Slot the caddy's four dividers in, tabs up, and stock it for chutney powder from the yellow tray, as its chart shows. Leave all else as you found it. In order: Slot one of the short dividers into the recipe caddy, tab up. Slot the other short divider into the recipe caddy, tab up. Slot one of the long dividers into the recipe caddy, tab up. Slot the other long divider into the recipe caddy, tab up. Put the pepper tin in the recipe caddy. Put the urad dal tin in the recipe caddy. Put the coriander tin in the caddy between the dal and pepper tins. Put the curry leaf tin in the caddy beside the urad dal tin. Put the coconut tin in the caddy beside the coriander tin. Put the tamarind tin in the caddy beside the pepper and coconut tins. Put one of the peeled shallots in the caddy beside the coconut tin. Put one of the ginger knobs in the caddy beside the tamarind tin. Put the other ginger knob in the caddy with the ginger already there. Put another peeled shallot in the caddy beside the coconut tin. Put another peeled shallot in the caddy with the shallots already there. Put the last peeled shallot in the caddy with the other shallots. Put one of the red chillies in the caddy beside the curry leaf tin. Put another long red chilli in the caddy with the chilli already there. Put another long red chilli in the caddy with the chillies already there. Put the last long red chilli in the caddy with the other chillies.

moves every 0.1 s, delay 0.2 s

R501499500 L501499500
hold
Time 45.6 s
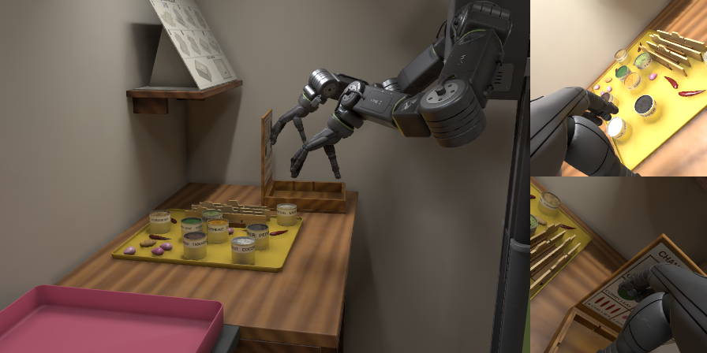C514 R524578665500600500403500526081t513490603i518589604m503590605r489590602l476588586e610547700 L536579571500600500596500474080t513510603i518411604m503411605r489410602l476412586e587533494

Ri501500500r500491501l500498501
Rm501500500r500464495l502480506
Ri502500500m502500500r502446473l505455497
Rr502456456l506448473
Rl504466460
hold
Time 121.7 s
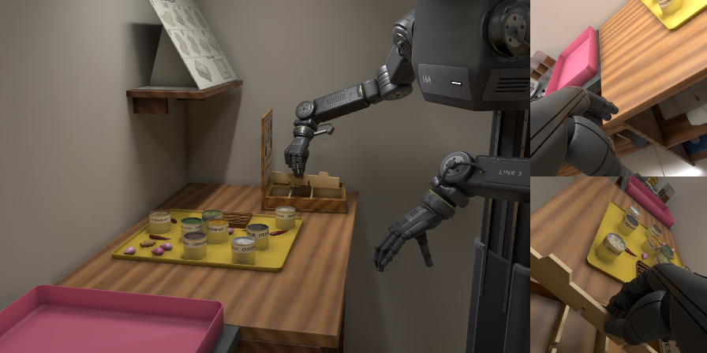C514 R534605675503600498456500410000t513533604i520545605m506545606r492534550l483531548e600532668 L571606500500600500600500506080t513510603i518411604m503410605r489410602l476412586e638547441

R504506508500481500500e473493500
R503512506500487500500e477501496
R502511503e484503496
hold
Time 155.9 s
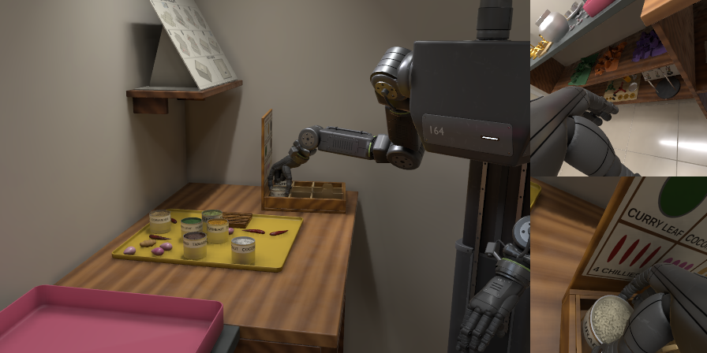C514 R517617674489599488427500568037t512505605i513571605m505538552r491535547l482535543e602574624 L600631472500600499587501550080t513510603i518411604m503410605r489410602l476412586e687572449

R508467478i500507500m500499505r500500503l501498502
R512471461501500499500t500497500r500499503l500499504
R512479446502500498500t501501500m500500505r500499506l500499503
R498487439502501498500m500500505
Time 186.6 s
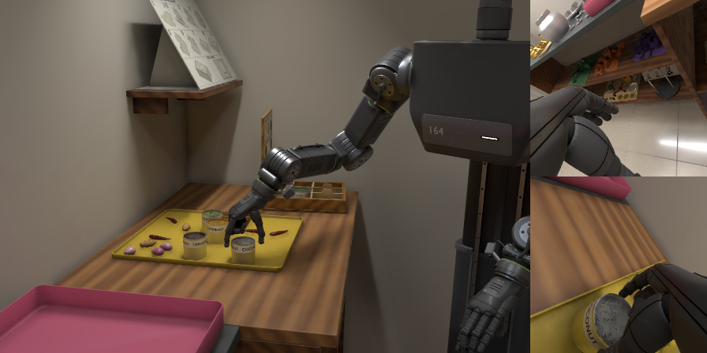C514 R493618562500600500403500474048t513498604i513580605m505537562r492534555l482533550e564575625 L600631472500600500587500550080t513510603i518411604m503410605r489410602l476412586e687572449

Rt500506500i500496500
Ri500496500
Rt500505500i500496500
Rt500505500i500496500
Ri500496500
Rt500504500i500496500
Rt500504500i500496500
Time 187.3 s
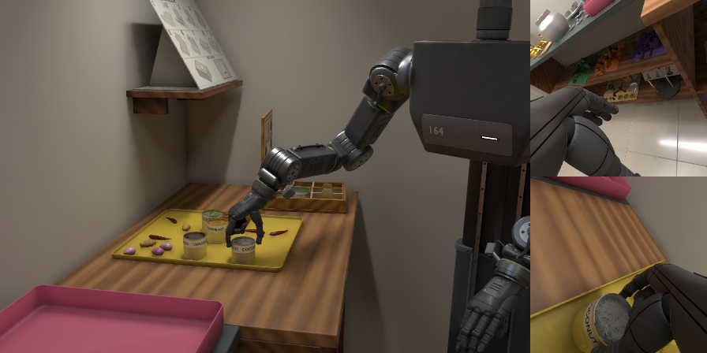C514 R493618562500600500403500474037t513506604i513574605m505537562r492534555l482533550e565575625 L600631472500600500587500550080t513510603i518411604m503410605r489410602l476412586e687572449

Rt500502500i500497500
Rt500507500i500492500m500500498r500500498l501500499
Rt500513499i501486499m500500497l501500498
Rt501515499i501485499r500500497
Rt501516498i501484498m500500497l500500498
Rt501517498r500500498l500500498
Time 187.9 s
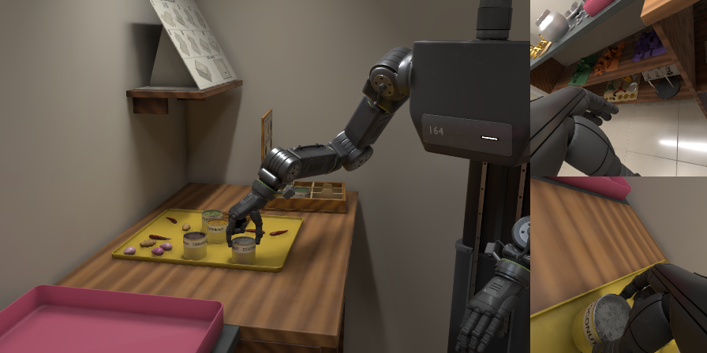C514 R493618562500600500403500474034t513508604i512571605m505537560r492534554l483533548e564575625 L600631472500600500587500550080t513510603i518411604m503410605r489410602l476412586e687572449

R501497501t501516498m500500497r500500498
R502489503500501500500r500500498l500500498
R503481509500502500500
R509479525500506500500i502484499m500500498r500500498l500501498
R515483543500511500500
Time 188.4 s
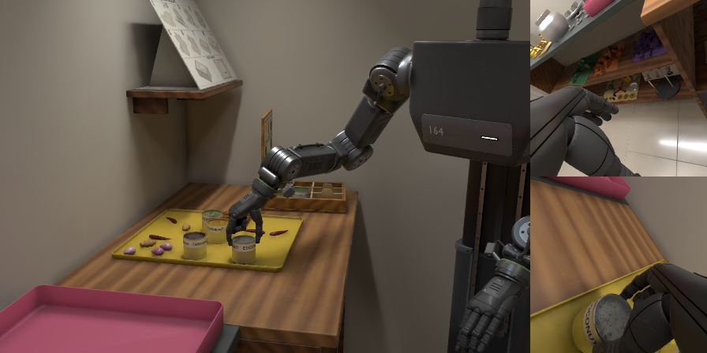C514 R493617562500600500403500475033t513508604i512571605m505537556r492534551l482533546e565575625 L600631472500600500587500550080t513510603i518411604m503410605r489410602l476412586e687572449

R521486558500514500500m500500498r500500498l500501498
R524488567500516501500e556480521
R525489571501517501500m500501498r499501499l500501499e558477519
R525490573501518500500e561483509
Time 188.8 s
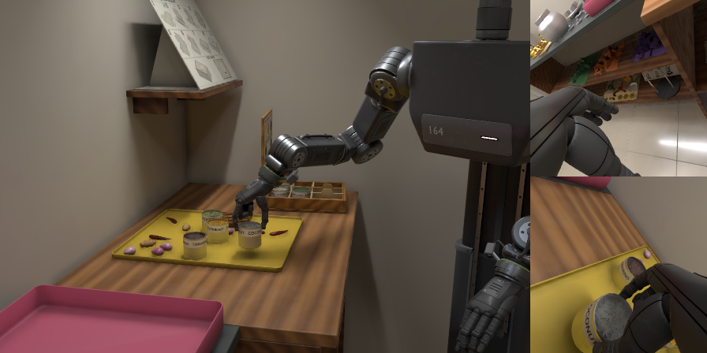C514 R497612575500600499401500485033t513509604i513571605m505537554r492534549l482534544e572572630 L600631472500600500587500550080t513510603i518411604m503410605r489410602l476412586e687572449

R524490573501518500500e562491498
R524490573501518500500r500501499e562501485
R525490573501519500500e558508476
R526490574501519500500e551504478
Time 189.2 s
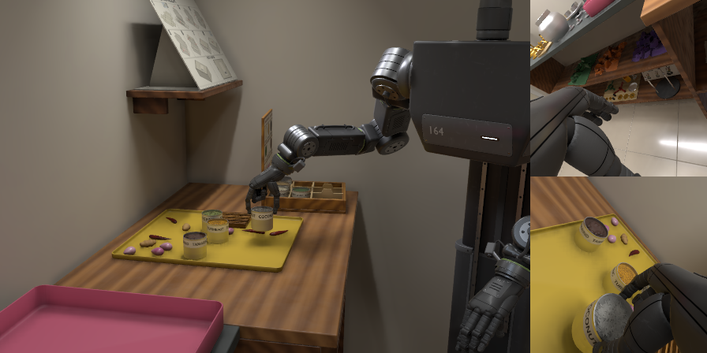C514 R505609597500600499400500504034t513509604i513571605m505538553r491535548l482535543e591566634 L600631472500600500587500550080t513510603i518411604m503410605r489410602l476412586e687572449

R527491574501519500500
R526491573501518500500
R525490573501518500500e528490492
R525490573501518500500e522496490
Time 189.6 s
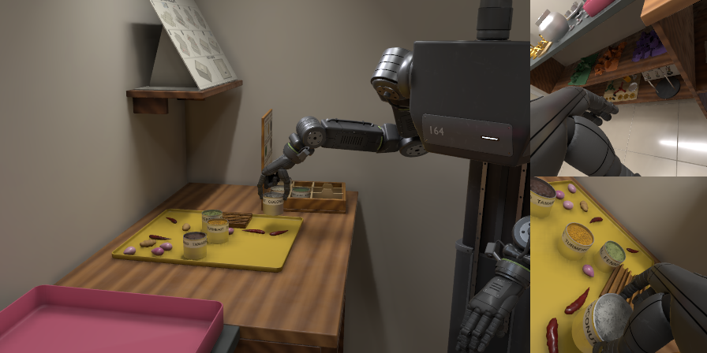C514 R512605619500600499403500523034t513509604i513571605m505538553r492535547l482535543e608567628 L600631472500600500587500550080t513510603i518411604m503410605r489410602l476412586e687572449

R525490573501518500500e516504487
R525491573501518500500e510507488
R526491572501518500500e506502494
R525491572501518500500e500504496
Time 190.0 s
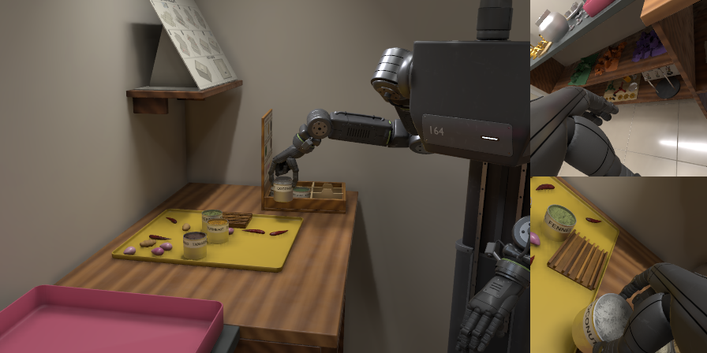C514 R520602642500600500409500541034t513509604i513571605m505538553r492535547l482535543e615564626 L600631472500600500587500550080t513510603i518411604m503410605r489410602l476412586e687572449

R525491572500518499500e495504499
R525491572500519500500e492502504
R525491571500519500500e491496509
R524493568501518500500e491493512
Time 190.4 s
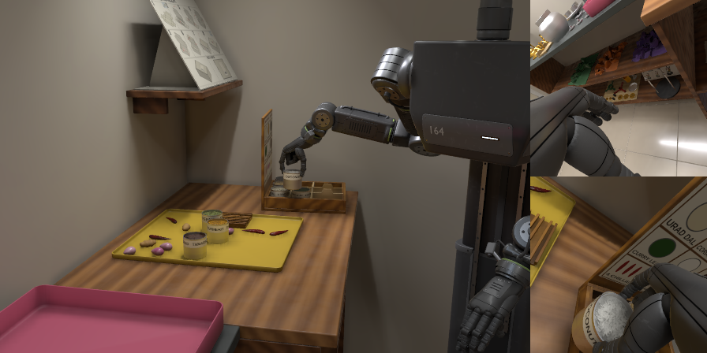C514 R528600664500600500418500558034t513509604i513571605m505538553r492535547l482535543e616566624 L600631472500600499587501550080t513510603i518411604m503410605r489410602l476412586e687572449

R519502555501514500500e487501507
R513512539501510499500e485512499
R507514521e488514495
R503510509
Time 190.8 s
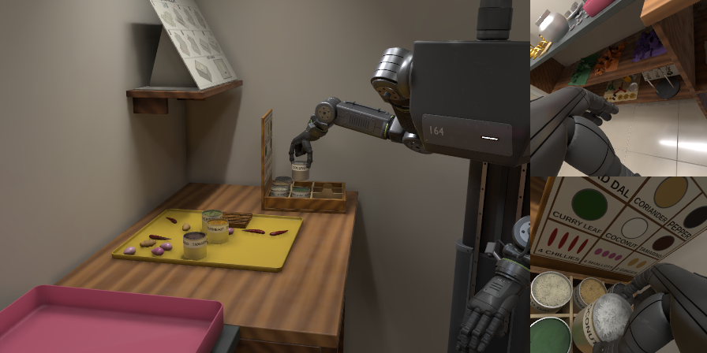C514 R535598684500600499430500571034t513509604i513571605m505538553r492535547l482535543e614564627 L600631472500600499587501550080t513510603i518411604m503410605r489410602l476412586e687572449

hold
hold
hold
hold
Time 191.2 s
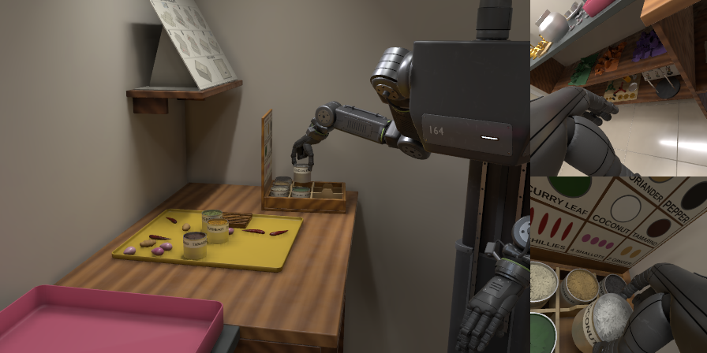C514 R536602688500600500432500574034t513509604i513571605m505538553r492535547l482535543e611568626 L600631472500600499587501550080t513510603i518411604m503410605r489410602l476412586e687572449

hold
hold
R499499499
hold
R499499499t502516498r500501499
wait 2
R500507499
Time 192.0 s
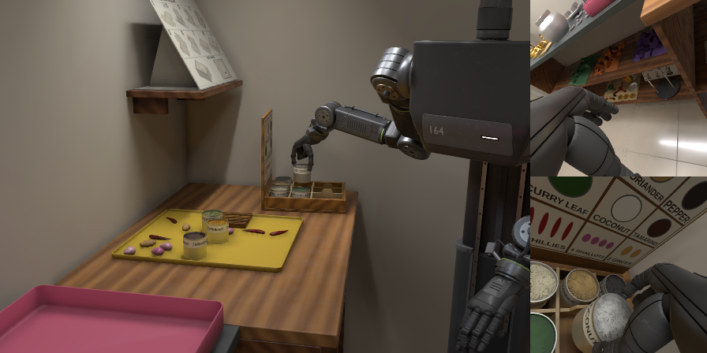C514 R536602688501600500432500574033t513509604i513571605m505538553r492536547l482535543e610568626 L600631472500600499587501550080t513510603i518411604m503410605r489410602l476412586e687572449

R500514499
R500518499
R500517499
R500515499
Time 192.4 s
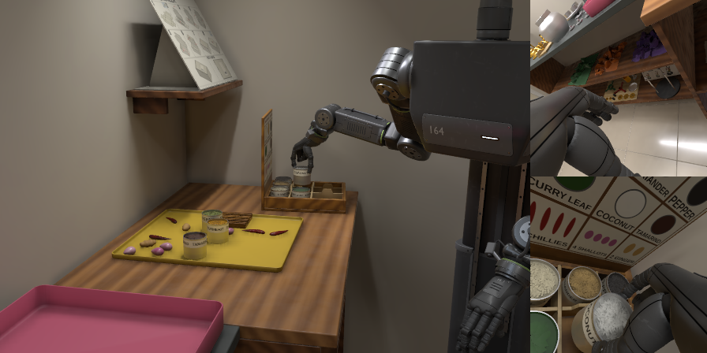C514 R536604688501600500432500574033t514509604i513572605m505538553r492536547l482535543e610569625 L600631472500600499587501550080t513510603i518411604m503410605r489410602l476412586e687572449

R500514499
R500513498
R500513499
R500513499
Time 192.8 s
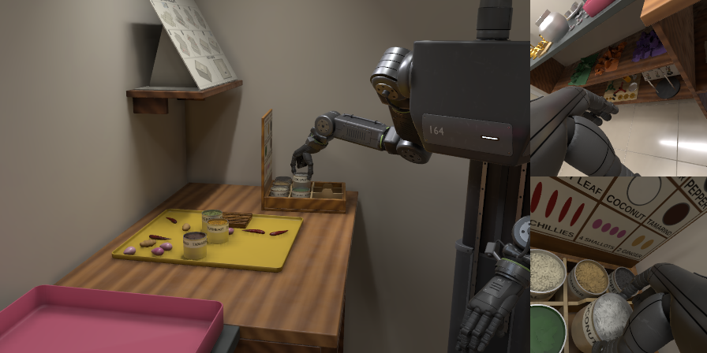C514 R536609688501600500432500574033t514509604i513572605m505538553r492536547l482535543e609570624 L600631472500600499587501550080t513510603i518411604m503410605r489410602l476412586e687572449

R500513499
R500513499
R500513499
R500509499
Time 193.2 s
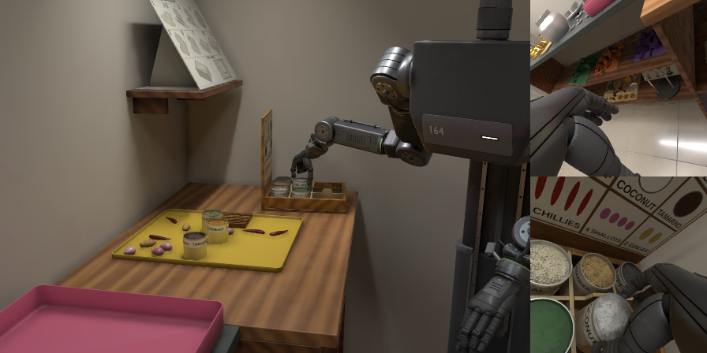C514 R536614688501600500432500574033t514509604i513572605m505538553r492536547l482535543e609572623 L600631472500600499587501550080t513510603i518411604m503410605r489410602l476412586e687572449

R500505499
hold
hold
hold
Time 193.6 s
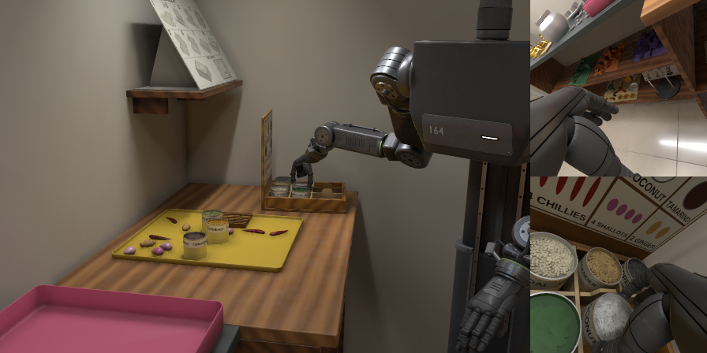C514 R536617688501600500432500574033t514509604i513572605m505538553r492536547l482535543e608573622 L600631472500600499587501550080t513510603i518411604m503410605r489410602l476412586e687572449

R500500500t500512499i500487499
Rt500504500i500496500
Rt500499500i500501500
R500497499t500499500
R500489499t500498500i500502500
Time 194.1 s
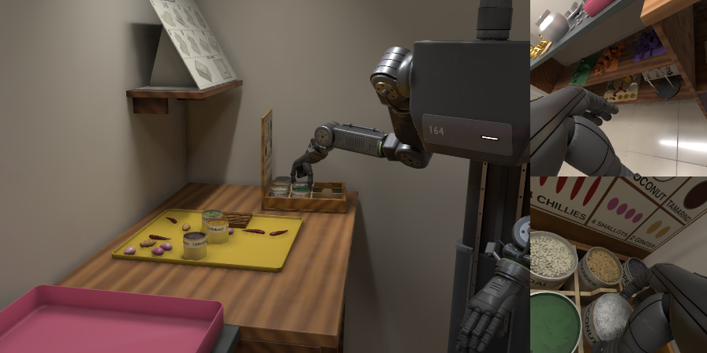C514 R536617688501600500432500574034t514508604i512572605m505538553r492536547l482535543e608573622 L600631472500600499587501550080t513510603i518411604m503410605r489410602l476412586e687572449

R499480497t500498500i500502500
R493472487500498500500t500493500i500506500m500500501r500499501l500499501
R485471474500495500500i500505500m500499505l500500502
R475478458500492500500t499495500i500503500m500498506r500500504l500499503
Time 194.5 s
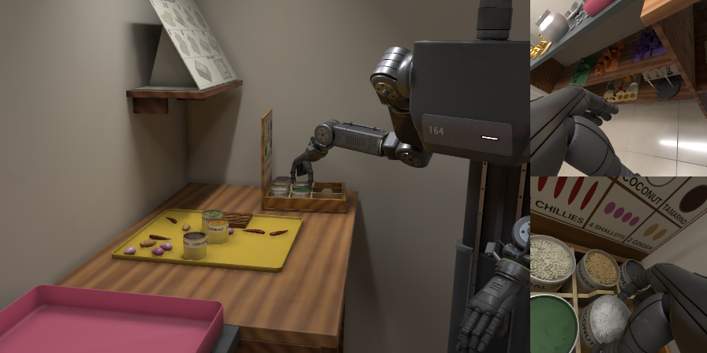C514 R536614688501600500432500574038t514506604i513574605m505538553r492536547l482535543e609572623 L600631472500600499587501550080t513510603i518411604m503410605r489410602l476412586e687572449

R468487446500490500500m500499506r500499503
R463494438500489500500t499500500m500500505r500499506l501498504
R461497434499488501500
R460498433499488501500l501499503e489509497
